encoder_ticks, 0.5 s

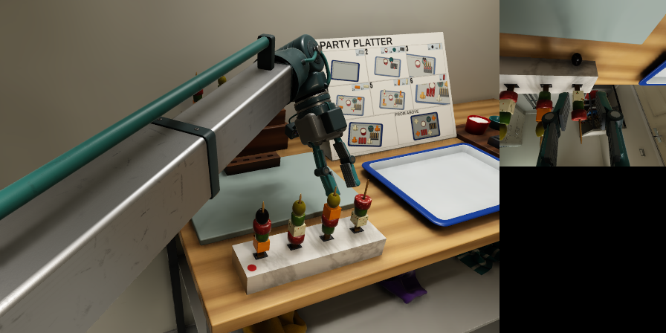R joints 50 95 208 207 -34 -108 -66, 485 -704 98, -56 -16 -81, 18 -98 7, 36. Torso joints 579. Base. Camera 70 -347 442, 79 -34 -52, -38 -92 3
2615,3127,208,207,1660,822,1297,36,579,0,0,2048

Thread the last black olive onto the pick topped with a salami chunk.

2650,3112,213,213,1836,829,1417,36,579,0,0,2048
